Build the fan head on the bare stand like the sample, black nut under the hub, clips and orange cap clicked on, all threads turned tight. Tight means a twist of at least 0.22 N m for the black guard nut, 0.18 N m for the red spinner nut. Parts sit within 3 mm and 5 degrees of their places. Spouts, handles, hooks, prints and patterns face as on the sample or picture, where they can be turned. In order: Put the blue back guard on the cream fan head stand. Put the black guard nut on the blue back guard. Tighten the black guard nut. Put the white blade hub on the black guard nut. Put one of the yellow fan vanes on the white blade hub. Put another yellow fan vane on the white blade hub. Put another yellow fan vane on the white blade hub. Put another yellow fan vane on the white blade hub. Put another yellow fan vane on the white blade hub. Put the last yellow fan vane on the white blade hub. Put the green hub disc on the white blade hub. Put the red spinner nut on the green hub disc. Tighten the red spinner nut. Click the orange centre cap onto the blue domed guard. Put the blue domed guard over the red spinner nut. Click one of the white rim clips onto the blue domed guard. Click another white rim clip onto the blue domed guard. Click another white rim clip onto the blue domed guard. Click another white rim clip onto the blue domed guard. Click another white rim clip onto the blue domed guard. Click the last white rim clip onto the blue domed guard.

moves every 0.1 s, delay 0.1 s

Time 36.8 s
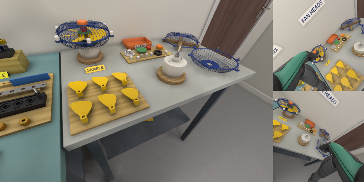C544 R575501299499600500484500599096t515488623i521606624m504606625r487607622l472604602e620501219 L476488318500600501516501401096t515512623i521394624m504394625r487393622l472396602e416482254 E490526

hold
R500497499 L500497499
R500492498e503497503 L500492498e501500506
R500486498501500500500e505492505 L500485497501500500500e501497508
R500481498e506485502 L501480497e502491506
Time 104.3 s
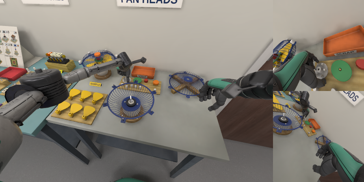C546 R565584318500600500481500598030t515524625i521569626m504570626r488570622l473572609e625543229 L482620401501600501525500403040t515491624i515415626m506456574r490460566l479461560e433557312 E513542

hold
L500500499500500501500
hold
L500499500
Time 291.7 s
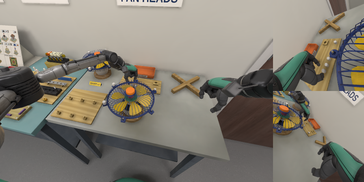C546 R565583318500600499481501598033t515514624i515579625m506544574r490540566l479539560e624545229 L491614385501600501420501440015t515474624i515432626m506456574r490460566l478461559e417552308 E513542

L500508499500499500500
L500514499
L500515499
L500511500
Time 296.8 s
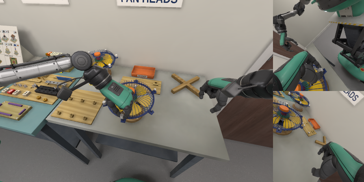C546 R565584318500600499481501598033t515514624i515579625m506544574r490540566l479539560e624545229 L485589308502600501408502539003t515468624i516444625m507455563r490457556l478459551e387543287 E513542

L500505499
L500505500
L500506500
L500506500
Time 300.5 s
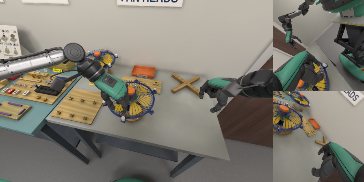C546 R565583318500600499481501598033t515514624i515579625m506544574r490540566l479539560e624545229 L482582317503600500404503528015t515474624i515430627m506456574r490460566l478461559e386540286 E513542

L511478547501469501500i500502499
L511484553500466501500
L512489556500465501500
L513495557500464500500
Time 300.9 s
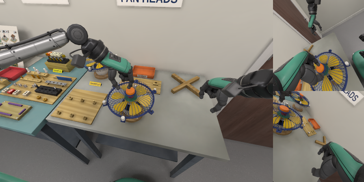C546 R565583318500600499481501598033t515514624i515579625m506544574r490540566l479539560e624545229 L486575336502600500401502486015t515474624i515432626m506456574r490460566l478461559e390539291 E513542

L513500557501464500500e521497521
L512508555501465501500e523496521
L512516553501466501500e528501522
L511525549501468500500
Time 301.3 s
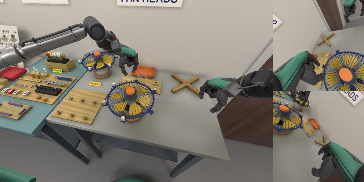C546 R565583318500600499481501598033t515514624i515579625m506544574r490540566l479539560e624545229 L492577360501600500421501438014t515474624i515432626m506456574r490460566l478461559e399538300 E513542

L509535544501471500500
L507543537501476501500
L506550528501482501500
L504552519501488500500
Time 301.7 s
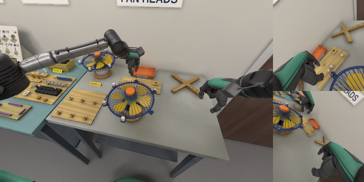C546 R565584318500600499481501598033t515514624i515579625m506544574r490540566l479539560e624545229 L496592378501600500451500413014t515474624i515432626m506456574r490460566l478461559e412543308 E513542

L502549511501492500500e514517503
L501540505e509513501
L500529501501499500500e506510500
L500518500
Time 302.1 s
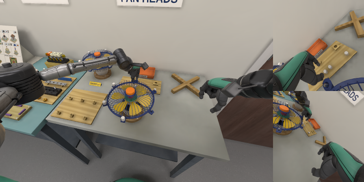C546 R565583318500600499481501598033t515514624i515579625m506544574r490540566l479539560e624545229 L497611382501600500460500408014t515474624i515432626m506456574r490460566l478461560e418550309 E513542

hold
L500502499
hold
hold
L499507500500499500500
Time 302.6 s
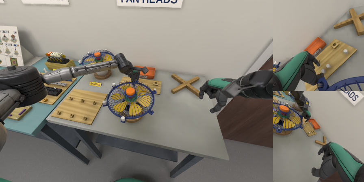C546 R565584318500600499481501598033t515514624i515579625m506544574r490540566l479539560e624545229 L497614382501600501460501408014t515474624i515432626m506456574r490460566l478461560e419552309 E513542

L499514500
L500515499
L500511499
L500506500
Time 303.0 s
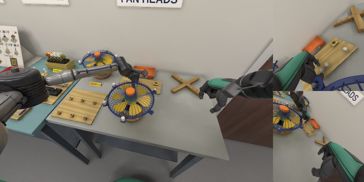C546 R565584318500600499481501598033t515514624i515579625m506544574r490540566l479539560e624545229 L497619382501600500461501408014t515474624i515432626m506456574r490460566l478461560e420554309 E513542

L500502500
hold
hold
Lt500498500i500504500
Lt500496500i500506500
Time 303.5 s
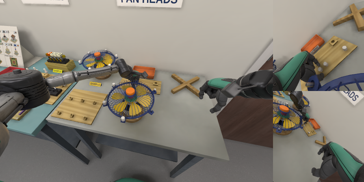C546 R565584318500600499481501598033t515514624i515579625m506544574r490540566l479539560e624545229 L497621382501600501461501408014t515474624i515432626m506456574r490460566l478461560e420555309 E513542

Li500506500
Lt500496500i501507499
Lt500497501i501506500
Lt500497500i501505500
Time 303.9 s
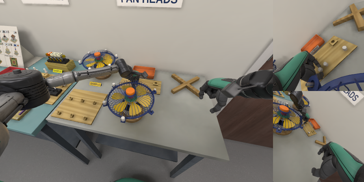C546 R565584318500600499481501598033t515514624i515579625m506544574r490540566l479539560e624545229 L497621382501600501461501408007t515470624i515439626m506456574r490460566l478461560e420555309 E513542

Lt500499500i500501500
Lt501493497i501506497m500500499r500500499l501499499
Lt501486496i502513495m500500497r500500497l501500497
Lt502483494i503516493l501500497
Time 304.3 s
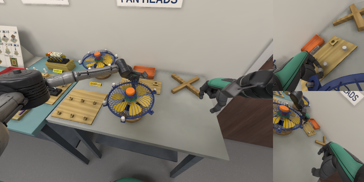C546 R565584318500600499481501598033t515514624i515579625m506544574r490540566l479539560e624545229 L497621382501600501461501408004t515469624i516442626m506456574r490460566l479461559e420555309 E513542

Lm500500497r500500497l501500497
Lt502484495m500500497r500500497l501500497
Lm500500497
Lm500500497r500500497l500500498
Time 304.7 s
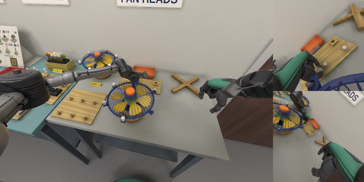C546 R565584318500600499481501598033t515514624i515579625m506544574r490540566l479539560e624545229 L497621382501600501461501408002t515467624i517443625m506456570r490460562l479461555e420555309 E513542

hold
L500498500m500500497r500499497l500499498
L500491500
L499482499m500500497
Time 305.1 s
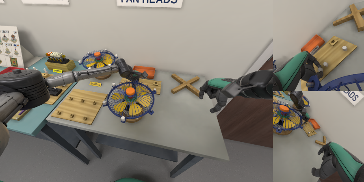C546 R565584318500600499481501598033t515514624i515579625m506544574r490540566l479539560e624545229 L497619382501600501461501408003t515467624i517443625m506456566r490459558l479460552e420554309 E513542

L500469498m500500497r499499498l500499499
L501458497500501500500
L502449494500502500500e492478502
L502444489499503500500t503484495m500499500r500498499l500499499
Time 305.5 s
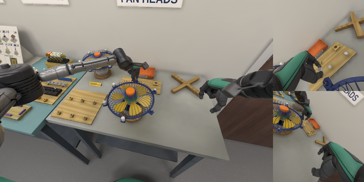C546 R565584318500600499481501598033t515514624i515579625m506544574r490540566l479539560e624545229 L497605381501600501460501408003t515467624i517443625m506456563r490458556l479459551e418551309 E513542

L504445482499504501500
L506448476499505501500
L509454467500508500500
L511463459500510500500e489486496
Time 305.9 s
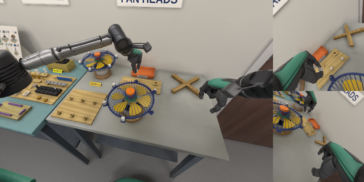C546 R565584318500600499481501598033t515514624i515579625m506544574r490540566l479539560e624545229 L500580370501600501452501412003t516467624i517443625m506455563r490457556l478458550e412540308 E513542

L513476451499512500500e488489495
L514486446499513500500
L514498444499513500500
L515508444499513500500
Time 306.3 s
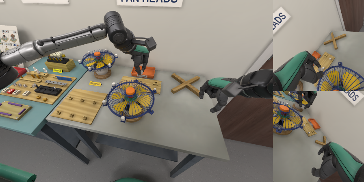C546 R565583318500600499481501598033t515514624i515579625m506544574r490540566l479539560e624545229 L504572351501600501439502421003t516467624i517443625m506455563r490457556l478458550e408537307 E513542

L514516445499513500500
L514521447499513500500e498507498
L512524453499511500500e500508499
L510524461499509500500e502509500
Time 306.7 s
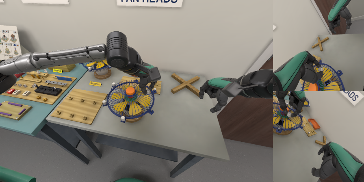C546 R565583318500600499481501598033t515514624i515579625m506544574r490540566l479539560e624545229 L510580328500600501425501434003t516467624i517443625m506455563r490457556l478458550e406540305 E513542

L507521473499507500500
L504515484
L502508493500502500500
L501503498500501500500
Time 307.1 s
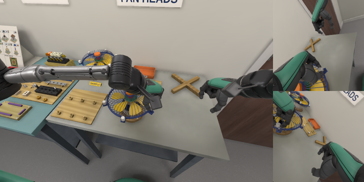C546 R565583318500600499481501598033t515514624i515579625m506544574r490540566l479539560e624545229 L513588317500600500420500440003t516467624i517443625m506455563r490457556l478458550e407543305 E513542

hold
hold
hold
L500502501502500499500
L501504501505500499500
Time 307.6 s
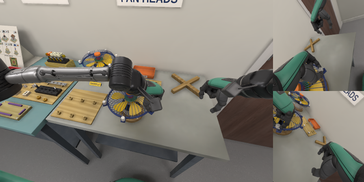C546 R565583318500600499481501598033t515514624i515579625m506544574r490540566l479539560e624545229 L513588317500600500420500440003t516467624i517443625m506455563r490457556l478458550e407544305 E513542

L500505500504500499500
L500505499
L500505500
L500506500
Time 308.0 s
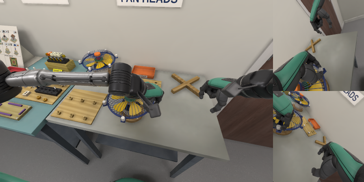C546 R565583318500600499481501598033t515514624i515579625m506544574r490540566l479539560e624545229 L513590317502600505420504441003t516467624i517443625m506455563r490457556l478458550e407545305 E513542

L500506500
L500504500
hold
hold
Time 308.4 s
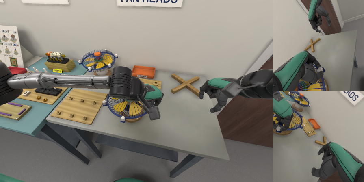C546 R565583318500600499481501598033t515514624i515579625m506544574r490540566l479539560e624545229 L513593317502600505420504441003t516467624i517443625m506455563r490457556l478458550e407546304 E513542

Li501514495
Lt501492498i500507498
L500499500t500501500i501500500
Li501500500
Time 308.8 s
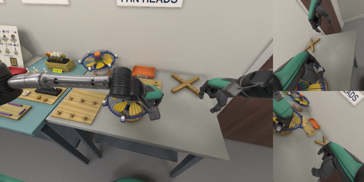C546 R565583318500600499481501598033t515514624i515579625m506544574r490540566l479539560e624545229 L513593317502600505420504441003t516467624i516442625m506455563r490457556l478458550e407546304 E513542

Lt500502500i501499500
Lt500502500i500498500
Lt500503500i500497500
Lt500505500i499494500m500500503r500501502l500501501
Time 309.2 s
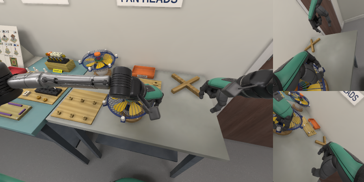C546 R565583318500600499481501598033t515514624i515579625m506544574r490540566l479539560e624545229 L513593318502600505420504441007t516470624i517440625m506455563r490457556l478458550e407546304 E513542

Lt500503500i499494500m500501506r500502506l501502505
Lm500501504r500502504l500502504
Li499498500m500501506r500503504l501501506
L500495500i499499500m500500505r500502504
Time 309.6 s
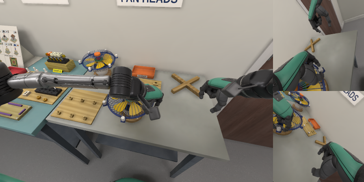C546 R565583318500600499481501598033t515514624i515579625m506544574r490540566l479539560e624545229 L513593318502600505420504441014t516474624i516434625m506456568r490459560l478460554e407546304 E513542

L500487500t499500500m500500505l501500504
L495485497499500500500l500500502
L485492491496500501500r500500502
L484499491496500501500r500499501
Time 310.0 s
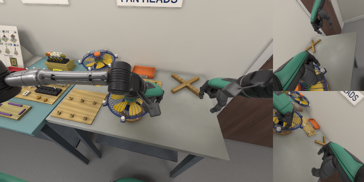C546 R565583318500600499481501598033t515514624i515579625m506544574r490540566l479539560e624545229 L512589317502600504420504441014t515474624i515433625m506456573r490461564l479461559e406544304 E513542

L491503495r500499501
L497507499r500499501
L500510499
L499512499499500501500
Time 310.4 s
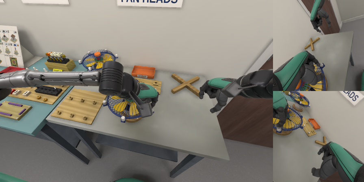C546 R565583318500600499481501598033t515514624i515579625m506544574r490540566l479539560e624545229 L508589315501600501420502441014t515474624i515434625m506456574r490460566l479461559e402544302 E513542

L497516498
L497517498i499497501
hold
Li500496502
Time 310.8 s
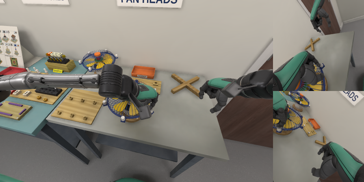C546 R565583318500600499481500598033t515514624i515579625m506544574r490540566l479539560e624545229 L508590315503600503420504441013t515474624i515435624m507456574r490460566l479461559e402545302 E513542

hold
Li500495502
L498506499498500502500
L499489502499500501500i499494503e500491502
L500475514500503500500
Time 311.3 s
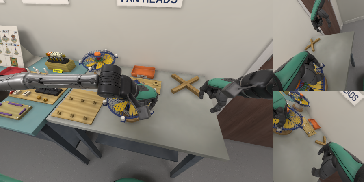C546 R565583318500600499481501598033t515514624i515579625m506544574r490540566l479539560e624545229 L508588315503600502420504441015t515474624i515430626m507456574r490460566l479461559e401544301 E513542

L500467531500508500500i500501500
L498471544499512501500i500503499
L496478553499514501500i500503499
L495485558500515501500
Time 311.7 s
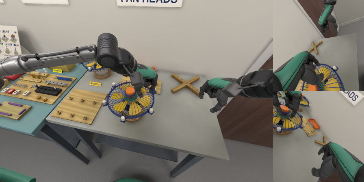C546 R565583318500600499481501598033t515514624i515579625m506544574r490540566l479539560e624545229 L507577329503600502413503452015t515474624i515431626m507456574r490460566l479461559e401539302 E513542

L495492561500516500500
L496501560500516500500
L496510559500516501500e529505516
L495521556501515501500e533507516
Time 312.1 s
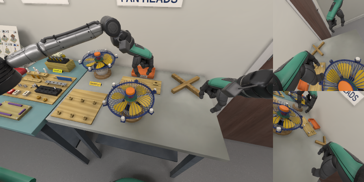C546 R565583318500600499481501598033t515514624i515579625m506544574r490540566l479539560e624545229 L506576358502600500403502477015t515474624i515432626m507456574r490460566l479461559e412540308 E513542

L495532551501513500500
L496543541501510501500
L497551532501508501500
L498554522501506501500
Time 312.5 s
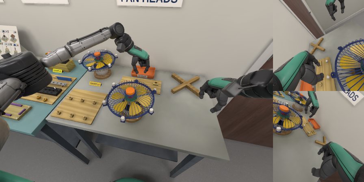C546 R565583318500600499481501598033t515514624i515579625m506544574r490540566l479539560e624545229 L504590375501600499400501492015t515474624i515432626m507456574r490460566l479461559e424545312 E513542

L498553513
L498545507502501500500
L498532503501501500500e510510498
L499518501
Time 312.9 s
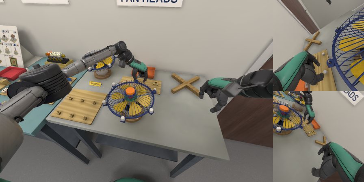C546 R565583318500600499481501598033t515514624i515579625m506544574r490540566l479539560e624545229 L504611381501600500400501496015t515474624i515432626m507456574r490460566l479461559e435553313 E513542

L500507500
hold
hold
L499506500
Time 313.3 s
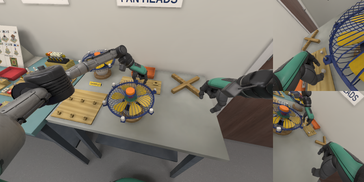C546 R565584318500600499481501598033t515514624i515579625m506544574r490540566l479539560e624545229 L504614381501600500400501496015t515474624i515432626m507456574r490460566l479461559e437555313 E513542

L500513500
L500515499
L500511500501500500500
L500506500
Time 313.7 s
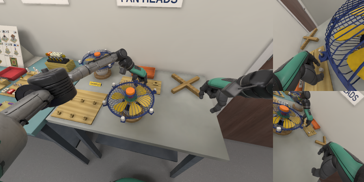C546 R565584318500600499481501598033t515514624i515579625m506544574r490540566l479539560e624545229 L504620381501600501400501496015t515474624i515432626m507456574r490460566l479461559e438557312 E513542

hold
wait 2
Lt501496500i501507499
hold
Lt500496500i500506500
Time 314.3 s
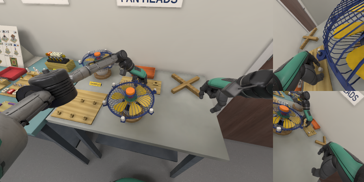C546 R565584318500600499481501598033t515514624i515579625m506544574r490540566l479539560e624545229 L504620381501600501400501496013t515473624i515434626m507456574r490460566l479461559e438557312 E513542

Lt500497500i500504500
Lt499497500i500504500
Lt500496500i501505500
Lt500500499i500501500
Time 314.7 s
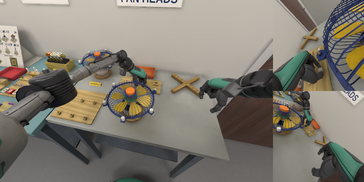C546 R565584318500600499481501598033t515514624i515579625m506544574r490540566l479539560e624545229 L504620381501600501400501496005t515469624i516440626m507456574r490460566l479461559e438557312 E513542

Lt501494498i501507497m500500499r500500499
Lt502487496i502513495m500500497r500500497l500500497
Lt502483495i503515494l501500497
Lm500500497r500500497
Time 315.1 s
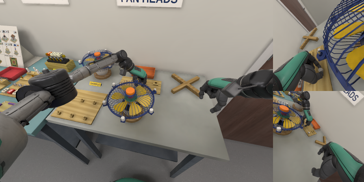C546 R565584318500600499481501598033t515514624i515579625m506544574r490540566l479539560e624545229 L504620381501600501400501496003t515468624i516443625m507456573r490460565l478461559e438557312 E513542

Lm500500497r500500497l501499498
Li502515494m500500497l501500498
Lm500500497r500500497l500500498
Lm500500497l500500498
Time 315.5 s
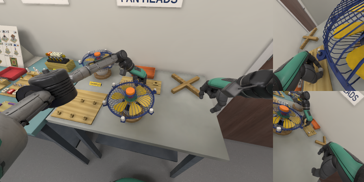C546 R565584318500600499481501598033t515514624i515579625m506544574r490540566l479539560e624545229 L504620381501600501400501496003t515467624i517443625m507456568r490460561l479460555e438557312 E513542

L500495500m500500497r500499497l500500498
L500486499
L500473498500498500500t503484495m500500497r500499498l500499498
L501460496500495500500
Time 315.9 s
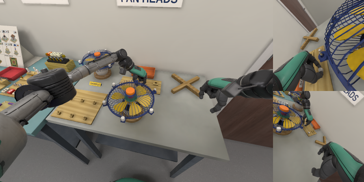C546 R565584318500600499481501598033t515514624i515579625m506544574r490540566l479539560e624545229 L504618381501600501400501496003t515467624i516443625m507456565r490459558l479460553e437556312 E513542

L504450491500487500500m500499498r499499499e469478500
L508446484500478500500e463473497
L510452477500470500500
L512464473499466500500r500499499l500499499
